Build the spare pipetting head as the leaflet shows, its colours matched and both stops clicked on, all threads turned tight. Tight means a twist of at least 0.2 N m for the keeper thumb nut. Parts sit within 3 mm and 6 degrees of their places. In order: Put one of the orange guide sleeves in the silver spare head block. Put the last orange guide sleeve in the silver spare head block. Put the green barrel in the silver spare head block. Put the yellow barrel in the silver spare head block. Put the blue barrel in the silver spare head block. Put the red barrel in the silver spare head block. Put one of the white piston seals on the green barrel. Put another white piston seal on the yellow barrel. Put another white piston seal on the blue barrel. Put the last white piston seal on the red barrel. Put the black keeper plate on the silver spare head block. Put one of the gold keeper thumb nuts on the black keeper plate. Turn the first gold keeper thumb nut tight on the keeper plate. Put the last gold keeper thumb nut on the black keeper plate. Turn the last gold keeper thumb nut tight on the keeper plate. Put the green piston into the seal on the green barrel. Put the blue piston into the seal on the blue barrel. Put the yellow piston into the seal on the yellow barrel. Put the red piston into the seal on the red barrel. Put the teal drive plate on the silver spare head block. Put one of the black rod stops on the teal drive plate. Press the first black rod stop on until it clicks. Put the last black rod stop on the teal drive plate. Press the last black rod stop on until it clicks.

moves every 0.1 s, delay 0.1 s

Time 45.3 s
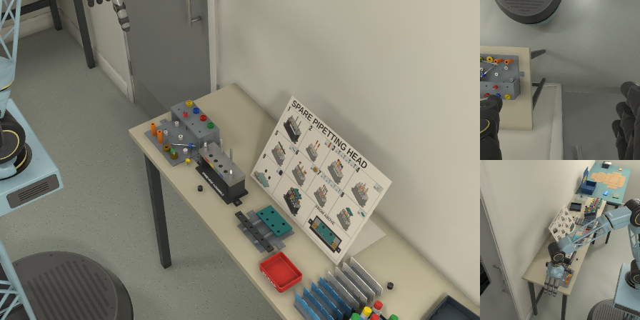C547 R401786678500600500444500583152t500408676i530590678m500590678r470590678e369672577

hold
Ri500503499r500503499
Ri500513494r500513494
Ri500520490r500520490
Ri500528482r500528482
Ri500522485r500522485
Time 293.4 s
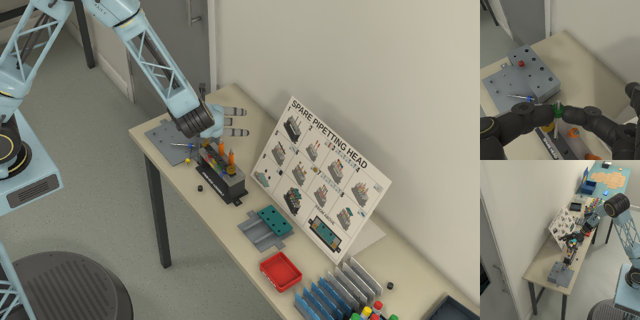C547 R480829595512567573599495487007t500482657i530595676m500512660r470605672e408687569

R512502470518510499500e533521476
R512503471518510499500e533523476
R511504475518509498500e532524476
R509505479516508498500
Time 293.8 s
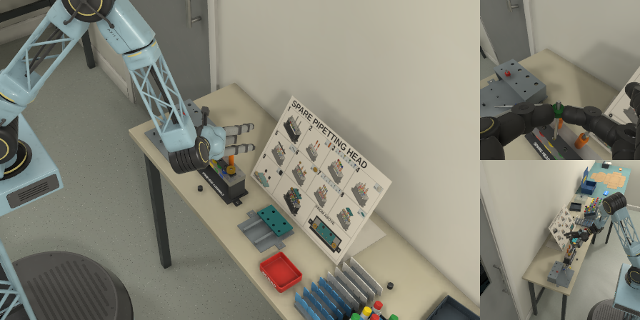C547 R486829583525548584596497473007t500482657i530595676m500512660r470605672e420694559

R507507484511506499500
R504508490506503500500
R502506495
Rt500515492i500499500m500474482
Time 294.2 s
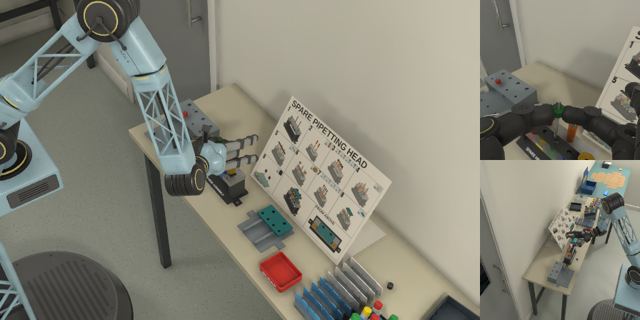C547 R488831578532535588594500466007t500482657i530595676m500512660r470605672e429702552

hold
hold
hold
R500503501500501499500
R499505502
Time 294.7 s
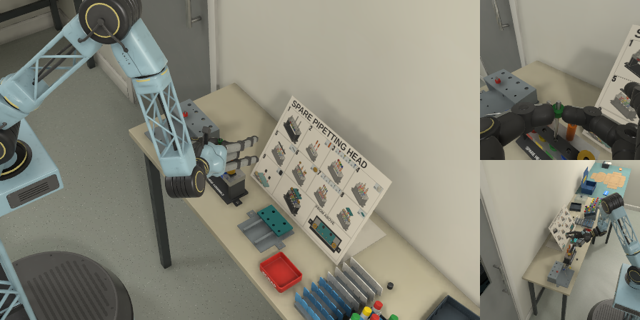C547 R488832577532535588594500466007t500481657i530594676m500512660r470605672e430703551

R499507502500501499500
R500506501500500499500
R500506500
R500505500
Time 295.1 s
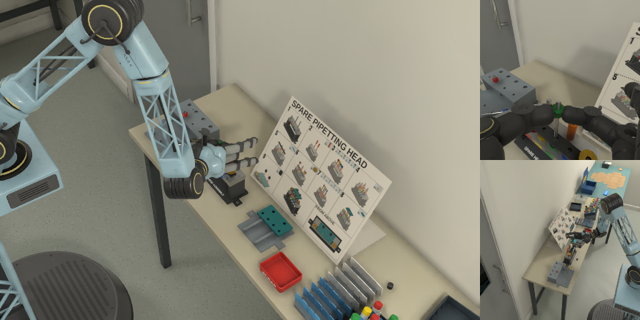C547 R488834578533535588594499465007t500481657i530594676m500512660r470605672e431705551

hold
hold
hold
R500503500
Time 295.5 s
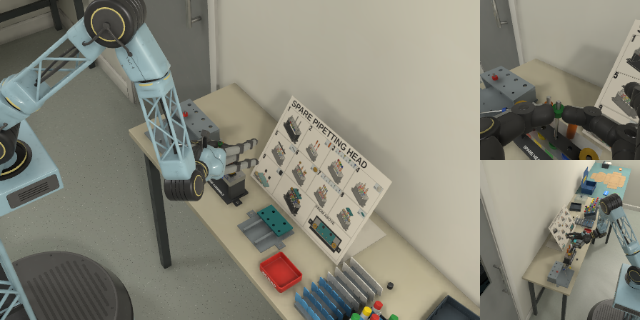C547 R488835578533535588594498465007t500481657i530594676m500512660r470605672e432706551

R500507500
R500512500
R500515500
R499518500m500473481r500502498
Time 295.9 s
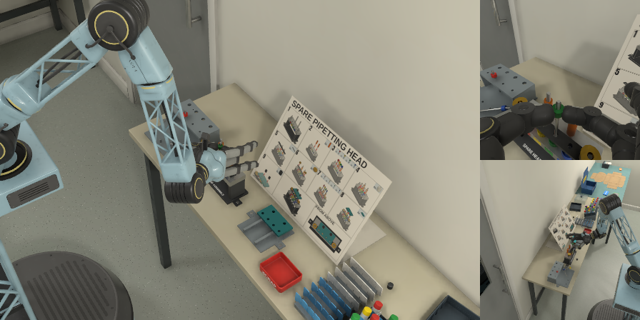C547 R488838578533535588594498465007t500481657i530594676m500512660r470605672e434708551

R500518500
R500516500
R500512500
R500506500
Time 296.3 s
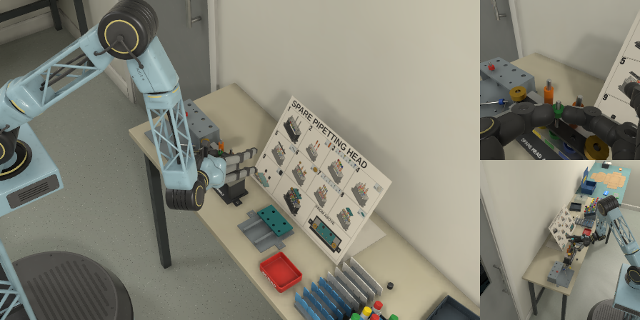C547 R488845578533535588594498466007t500481657i530594676m500512660r470602674e439713550

R500502500
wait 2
Rt500508496m500485491r500503498
Rt500499500m500499500r500501500
Rm500500501
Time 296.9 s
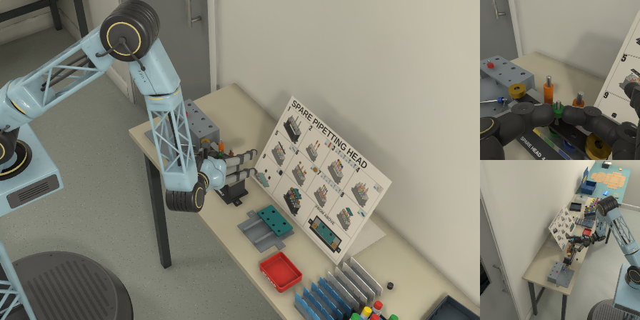C547 R488846578533535588594498465007t500481657i530594676m500512660r470601675e440714550

Rm500501500
Rt500500499
Rt500499500i500502499m500501499
Rt500495500i500507497m500505499r500505497
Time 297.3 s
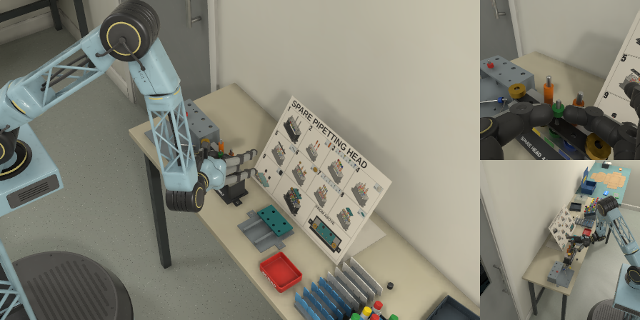C547 R488846578533535588594498465011t500479658i530594676m500514661r470602674e440714550

Rt500493501i500516492m500509499r500513491
Rt500494500i500517491r500515489
Rt500498500i500516490m500504500r500510492
Rt500501500i500515489r500511491
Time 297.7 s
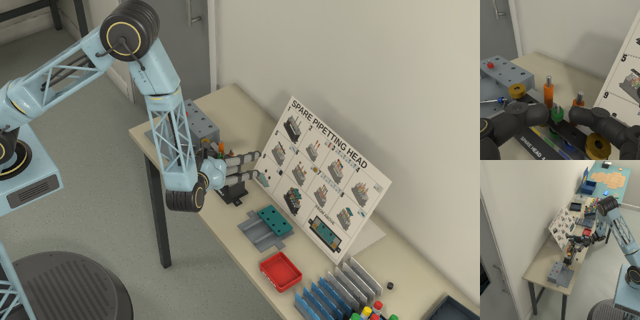C547 R488846578533535588594498465025t500474658i530610668m500522660r470614666e440714550

Rt500503500i500512491r500509493
R499495500i500508493r500508494
R499486502e491489505
R497479504499498499500i500502498
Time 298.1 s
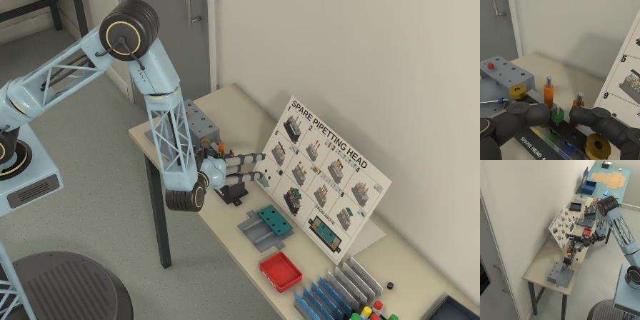C547 R488845578533535588594498465023t500476658i530622659m500522660r470624657e439714550

R495479508496494498500i500503497
R495484509493489498500i500503497
R496490509490485497500i500505496r500501499
R497494507489483496500i500503497
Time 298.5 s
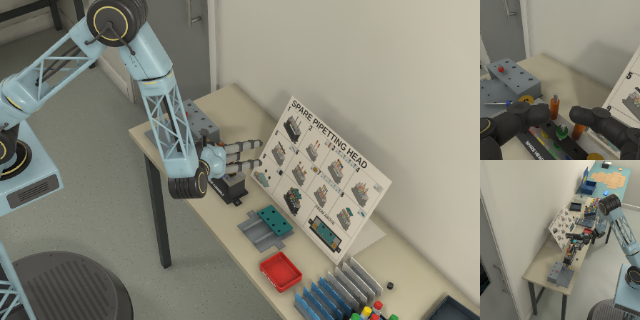C547 R486838581525540588597494475022t500476658i530619662m500522660r470624658e433707554

R497496506489483496500
R497496507489483496500i500505496
R497497508488483496500i500505496r500502498
R496496509488483496500
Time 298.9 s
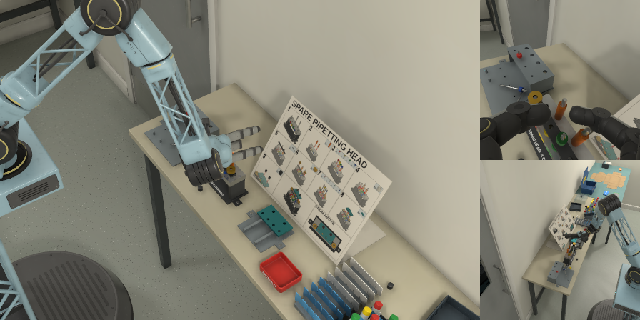C547 R485837583507552585599487500022t500476658i530620661m500522660r470623658e429703559

R496497509488483496500e490494521
R496498509489483497500e491496522
R496499510489483497500e491496522
R495499510489483496500
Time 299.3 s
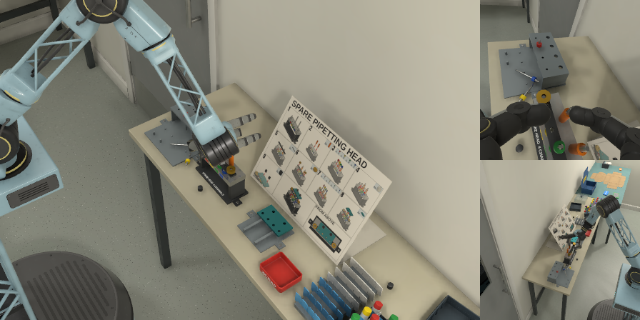C547 R483836587491565575595484525022t500476658i530624657m500522660r470623659e425701567

R494498510488483496500
R494499511488483496500
R495499512488483496500
R495499511489483496500
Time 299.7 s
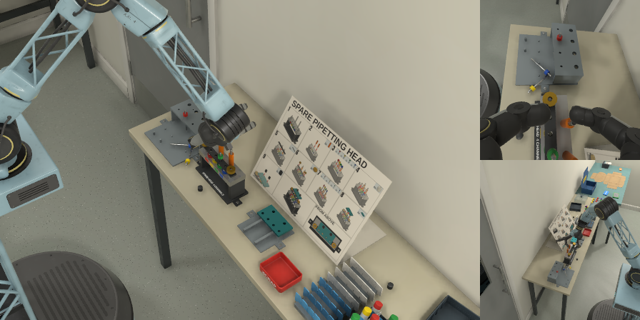C547 R480836590478577560586485549022t500476658i530624657m500522660r470623659e421699575

R494499511489483496500
R494499511488483496500
R494499511488483496500e485499526
R494499511488483496500
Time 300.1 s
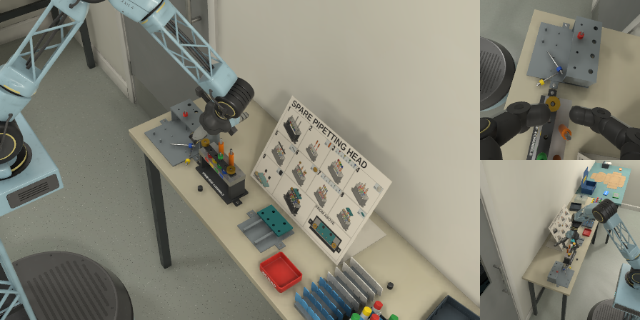C547 R478836594471586541571491570022t500476658i530624657m500522660r470623659e416698583

R493499511489483496500
R493499511491483495500
R493499511494483492500
R493500510498483490500
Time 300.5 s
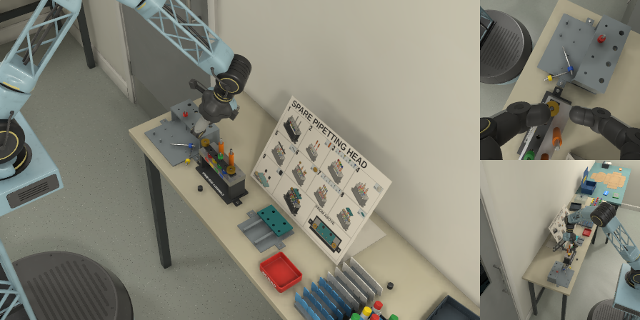C547 R475836598469592522552498585022t500476658i530624657m500522660r470623659e410697592

R492499509500483489500
R492500508501483489500
R493500509501483488500
R493501508502484488500e480487497
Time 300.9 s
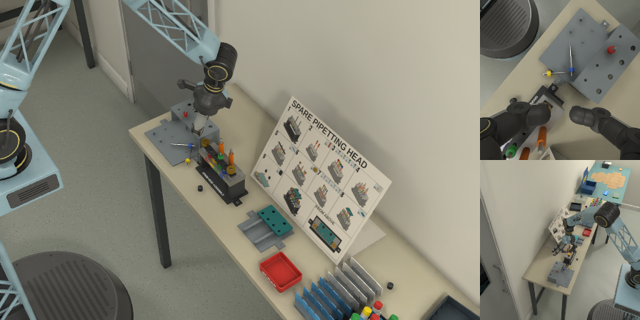C547 R473836602479597515530492595022t500476658i530624657m500522660r470623659e403692593

R493501508502483488500
R493501508501483488500
R493501508501483488500
R494501507501483488500
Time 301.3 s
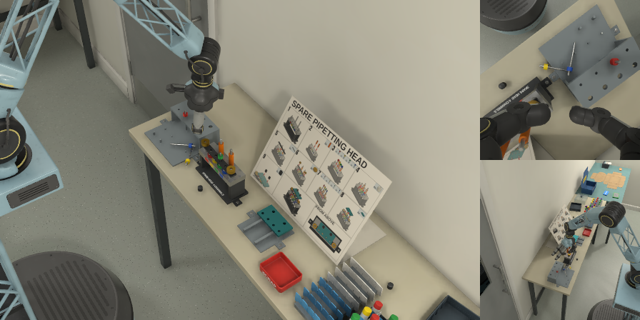C547 R470836605492599513505487599022t500476658i530624657m500522660r470623659e395687591

R494502506501483488500
R494502506501484488500
R494503506502484489500
R494503506502483489500
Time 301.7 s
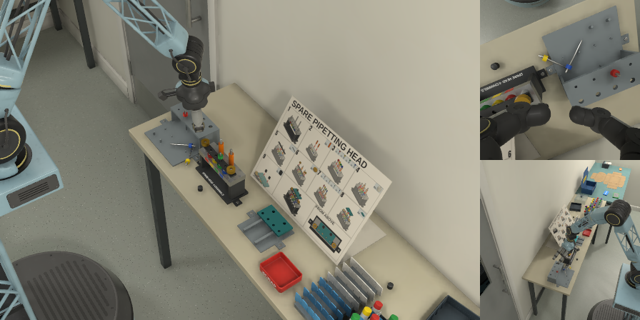C547 R468837608505599514479487597022t500476658i530624657m500522660r470623659e390683587

R495504505502483488500
R494504505501483488500
R495504505501483488500
R496504505502485489500
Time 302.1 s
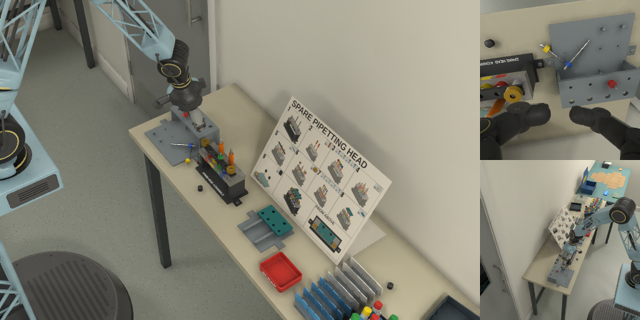C547 R466839610516597518455491589022t500476658i530624657m500522660r470623659e388680581

R496503503502487491500e504496482
R496503502501489493500
R497503504501490494500
R498504503501492494500
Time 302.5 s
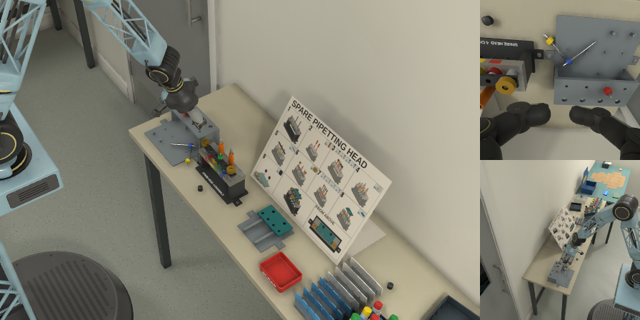C547 R465840612524594523439496579022t500476658i530624657m500522660r470623659e389678574

R499503501501493495500
R498503502501494496500
R497504503501494496500
R498503501501494496500
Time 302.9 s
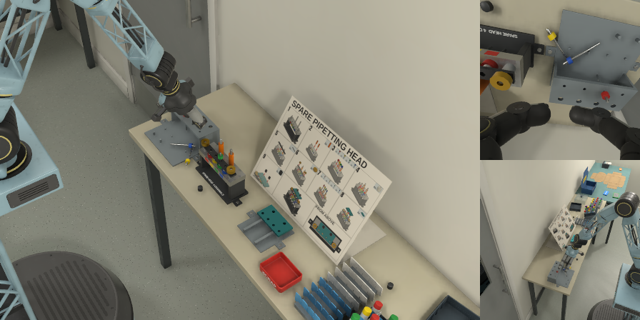C547 R464842613528592526431500573022t500476658i530624657m500522660r470623659e393678566

hold
hold
hold
hold
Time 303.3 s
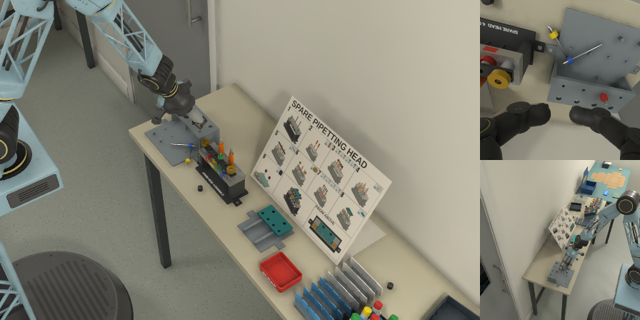C547 R464842613530591528428502570022t500476658i530624657m500522660r470623659e397679559

R496515505
R492530511
R492542512e549529490
R495546508e551534495
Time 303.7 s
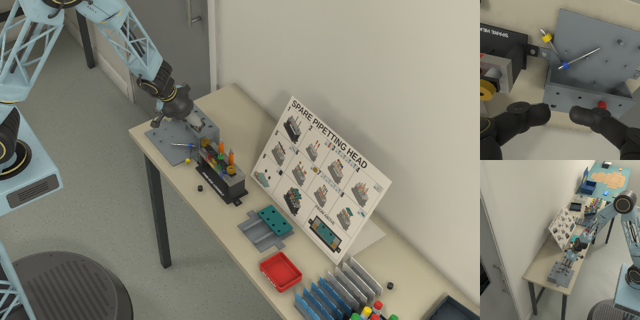C547 R462850616529591528428502570022t500476658i530625657m500522660r470623659e404683557

R496547505e549536499
R499539502e540532498
R500526500e526522497
R499511499e513511497
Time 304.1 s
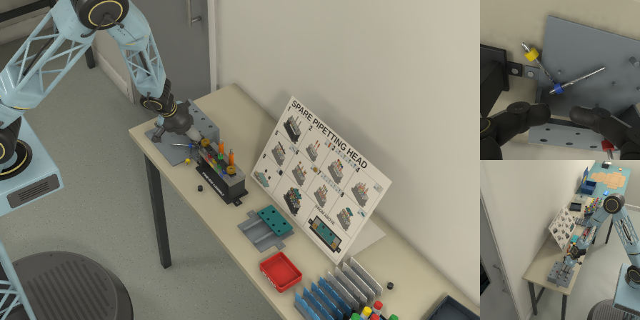C547 R462867617529591528428502570022t500476658i530625657m500522660r470623659e422696557

Re504504498
R500500500
hold
hold
R500494500
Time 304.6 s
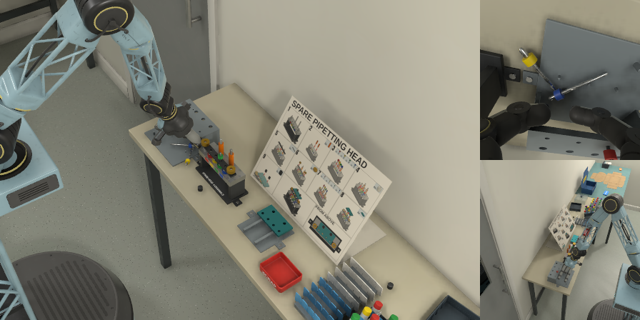C547 R461869617530591528428502570022t500476658i530625657m500522660r470623659e425699556

R500486500501501500500
R499474500501502501500
R500463500501503501500
R500453500501504501500
